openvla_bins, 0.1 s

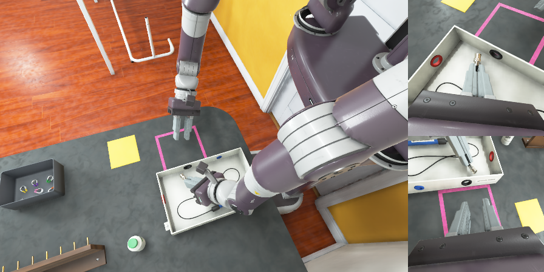R -75 -1 718, -12 95 29, -90 2 -43, 27. L -45 149 690, -63 0 78, 68 -49 55, 5. Camera 722, 4 -47 -88

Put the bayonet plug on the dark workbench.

129 136 131 130 126 125 73 130 128 129 125 134 141 0
